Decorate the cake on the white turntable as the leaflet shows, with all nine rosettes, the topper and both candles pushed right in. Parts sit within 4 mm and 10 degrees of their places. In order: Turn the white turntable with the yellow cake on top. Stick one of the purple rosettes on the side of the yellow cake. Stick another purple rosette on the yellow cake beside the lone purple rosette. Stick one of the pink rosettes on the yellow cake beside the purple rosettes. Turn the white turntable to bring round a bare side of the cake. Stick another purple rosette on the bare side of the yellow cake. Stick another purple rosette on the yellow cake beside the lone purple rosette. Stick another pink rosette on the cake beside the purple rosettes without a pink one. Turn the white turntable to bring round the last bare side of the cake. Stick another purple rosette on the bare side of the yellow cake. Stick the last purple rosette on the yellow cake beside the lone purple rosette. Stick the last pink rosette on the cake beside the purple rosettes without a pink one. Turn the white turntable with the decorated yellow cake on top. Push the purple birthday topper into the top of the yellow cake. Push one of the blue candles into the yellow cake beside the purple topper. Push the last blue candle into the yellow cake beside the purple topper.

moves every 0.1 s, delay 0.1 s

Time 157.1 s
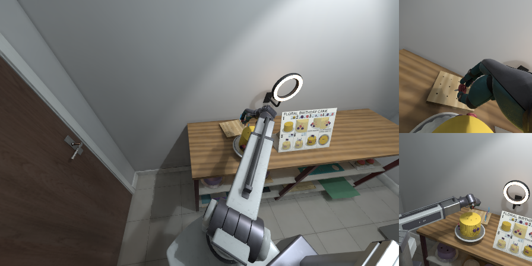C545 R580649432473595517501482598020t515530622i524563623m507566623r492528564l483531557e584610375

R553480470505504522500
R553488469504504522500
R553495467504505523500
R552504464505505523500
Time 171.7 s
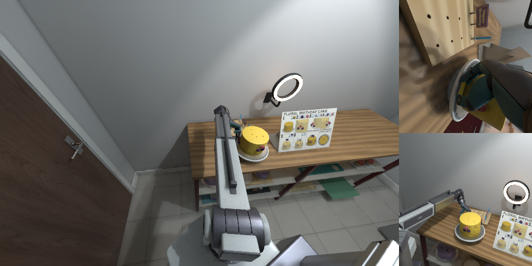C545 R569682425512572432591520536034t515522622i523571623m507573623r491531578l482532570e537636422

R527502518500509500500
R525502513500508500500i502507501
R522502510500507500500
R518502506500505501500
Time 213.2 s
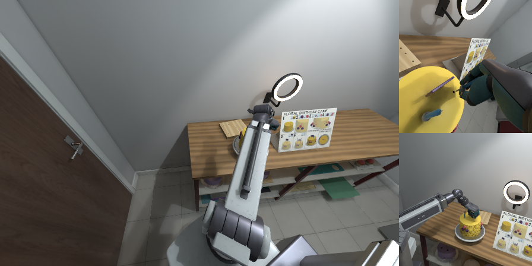C545 R602643397508600499589493546006t514538621i523560622m506558622r492529564l483531557e564600360

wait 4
R499501501
R500503501500500501500
R500505501500500502500
R500504501
R500503501
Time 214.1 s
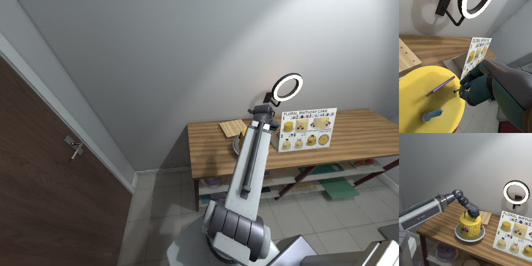C545 R602644398507600499589494546006t514538621i523560622m506558622r492529564l483531557e565601360

R499502501
R499502501t502509497i499495499
R499502501
R500502501
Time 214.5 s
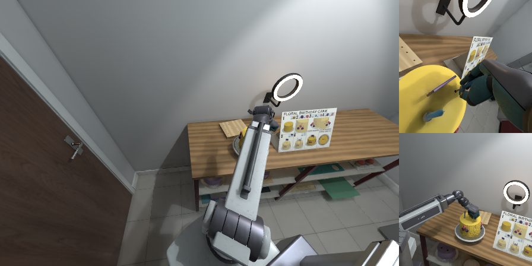C545 R602645398506600499589495546006t515537622i523560622m506558622r492529564l483531557e565602360

R499502500t501508498i500496499m500496499
R499502500t501506498i500498499m501497499
R499503501r500500499
R499503501l501500502
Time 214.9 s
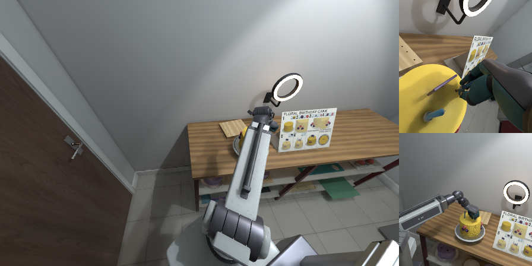C545 R602646397506600499589495546007t515537622i524560622m506558623r492529564l483531557e565602360

R499504501
R500505501
R500506501
R499506501t500508497i499497499l501501501
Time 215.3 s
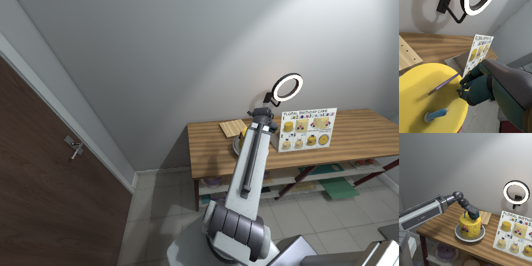C545 R602648398506600499589495546007t515537622i524560622m507558623r492529564l483530557e565604360

R499506501
R499505500l501500500
R499503500t501508498i499496499
R499503501m499496499
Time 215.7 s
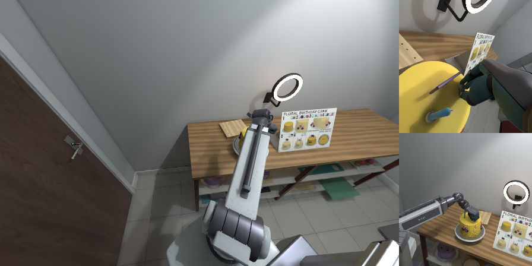C545 R602650398506600499589495546007t515537622i523561622m507558623r492529564l483531557e565606360

Rt501508497
R500502501
R500503501i499495499m500496498
hold
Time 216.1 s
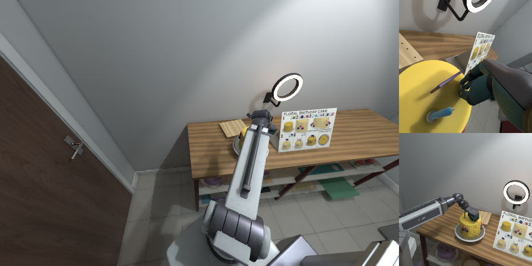C545 R602651398506600499589495546007t515537622i523561622m506558623r492529564l483531557e565606360

Rt501509497
R499500501m500496498
hold
hold
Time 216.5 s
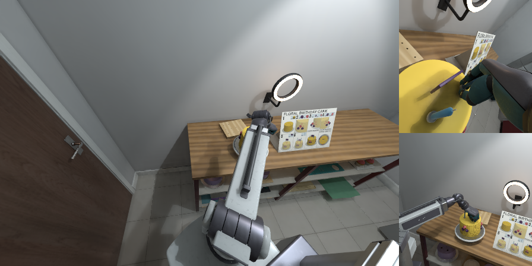C545 R602652398506600499589495546007t515537622i523561622m506558623r492529564l483531557e565607360

hold
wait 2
Rt500505498i500497499m500498499
Rt500499500i500499500m500499500r500500501l501500500
Ri500501500m500501500r500500501l500500501
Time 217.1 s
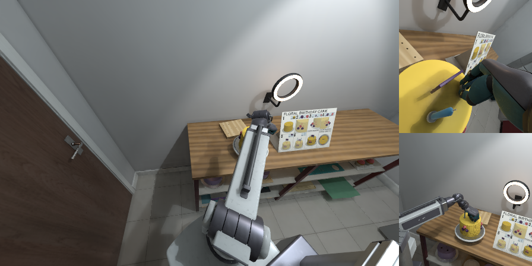C545 R602652398506600499589495546007t515537622i524561622m506558623r493529564l483531557e565607360

Rt500499500r500500499l500500501
Rt500499500i500501500m500501500r500500499l500500499
Rt500498500i500501500m500501500l500500499
Rt500495500i499504500m500505500
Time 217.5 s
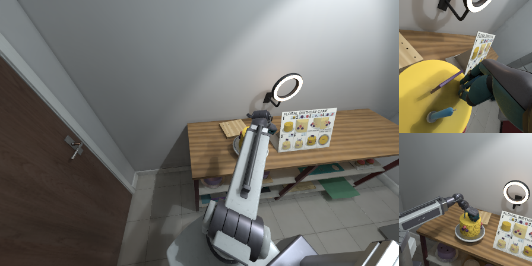C545 R602652398506600499589495546010t515536622i524562623m506560623r493529564l483530556e565607360

Rt500495500i499504500
Rt500495500i500502500m500503500
Ri500499500
R499499500m500499500
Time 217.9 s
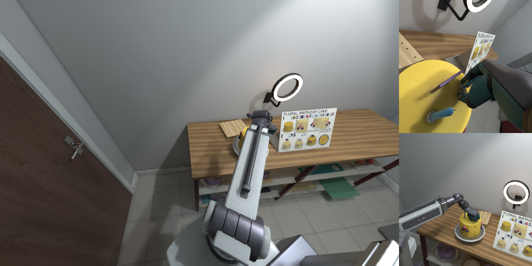C545 R602652398506600499589495546018t515531621i523566623m506564623r493529564l483530556e565607360

R499498500
R499498501m500500499r499500503l500500502
Rt500500501i501500500m500501500l500501509
R500499501r499501509l500500507
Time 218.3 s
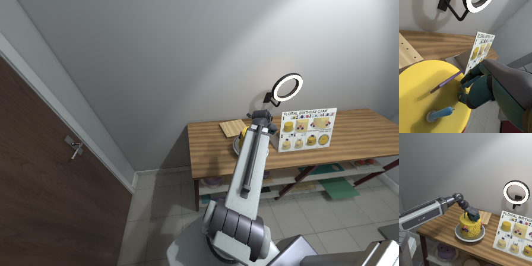C545 R602651398506600499589495546019t515530622i523564623m506564622r492529567l482530559e565606360

Rt500501500r500501506l500501509
Rl500501505
R500497499t500497500i500504500m500504500r500501503l500502504
R502492495t500493500i500507500m500507500r499501503l500501502
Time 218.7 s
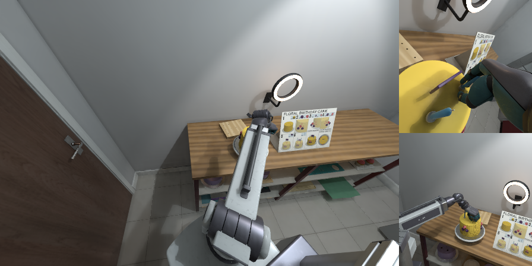C545 R603651398506600499589495546019t515531622i524565623m506565623r492530573l482531566e565606360

R504488492t500490500i500510500m500510500r499501503l500501502
R504486491t500489500i500511500m500510500r500501503l500501502
R505481490t500491500i500509500m500509500
R506473489t500494500r500500501
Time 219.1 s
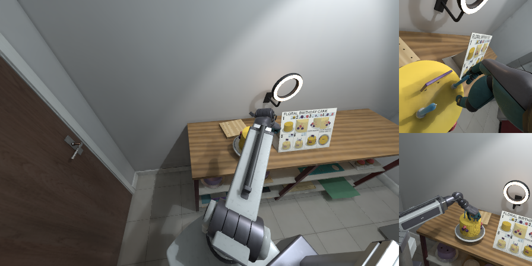C545 R605644393506600499589495546045t515518622i524578623m506578623r492531578l481533569e567601356

R506467488l501500502
R507462487
R506465489l500500501
R504472492
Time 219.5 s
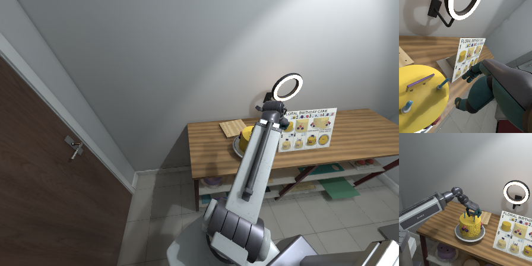C545 R608629388506600499589495546050t515515622i524580623m506580623r491531578l482533570e569589351

R503481494
R502488496
R501494498
hold
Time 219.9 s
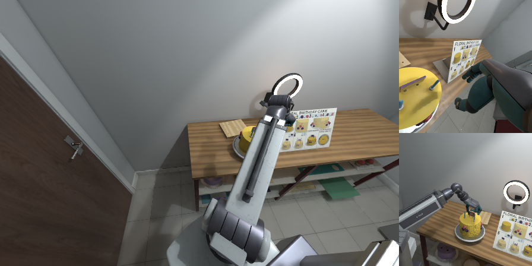C545 R609623385506600499589495546050t515515622i524580623m506580623r491531578l481533570e570584350

R499499501
hold
hold
hold
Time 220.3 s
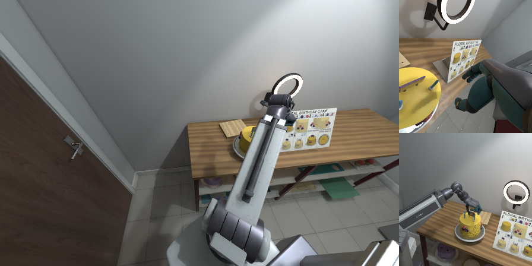C545 R609623385506600499589495546050t515515622i524580623m506580623r491531578l481533570e570584350

hold
hold
hold
hold
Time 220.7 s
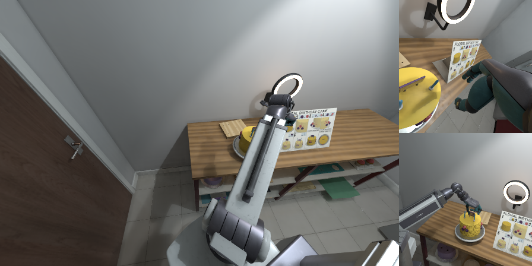C545 R609623385506600499589495546050t515515622i524580623m506580623r491531578l481533570e570584350

done
